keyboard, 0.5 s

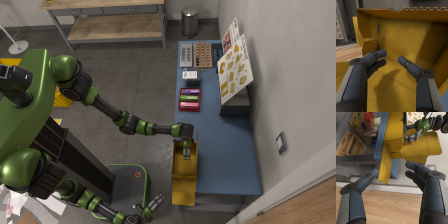R -152 1297 247, 71 20 68, 15 -98 13, 58, tips 0 -38 145, 12 37 146, -12 37 146. L 7 1272 497, -3 86 -51, 5 51 86, 24, tips 0 21 146, 12 -20 147, -12 -20 146. Base. Camera 2155, -7 83 55, 100 9 0

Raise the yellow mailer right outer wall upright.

R> a6 f63 s8 i3 e1 l3
